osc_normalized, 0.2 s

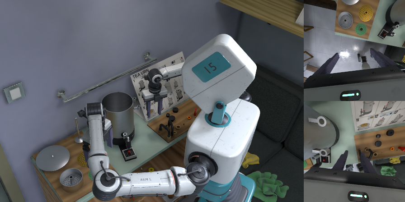R 486 -238 152, 1 0 -100, -61 -79 0, 52. L 478 240 291, 0 0 -100, 0 -100 0, 128. Base. Camera -160 923 1384, 37 -66 -65, -86 -51 1

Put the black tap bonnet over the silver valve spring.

[-0.037, -0.325, -0.098, -0.001, 0.006, 0.015, 0.19, 0.000, 0.000, 0.000, 0.000, 0.000, 0.000, -1.00, 0.000, 0.000, 0.000]
